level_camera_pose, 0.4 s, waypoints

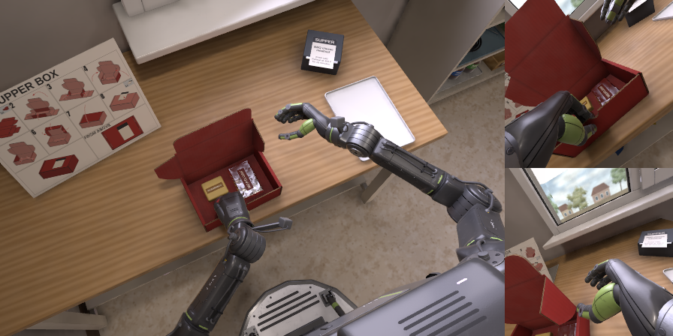R 85 944 509, -86 50 -9, -11 0 99, 42, tips 15 18 125, 21 75 125, 4 75 125, -12 75 122, -27 77 109. L -36 1049 305, -5 99 13, 33 14 -93, 0, tips 15 -40 124, 21 -52 126, 4 -51 125, -12 -49 121, -27 -49 110. Base. Camera 1885, 1 92 38, 100 -1 0
R521736377414550491489500599042t500500500i500500500m500500500r500500500l500500500 L491762326495599513533514407000t500500500i500500500m500500500r500500500l500500500 B500500500

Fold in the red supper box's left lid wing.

R521736378414550491489500599024t500510499i500495499m500497499r500497500l500497500 L491762326495599512533513406007t500508501i500491500m500492501r499490501l500491500
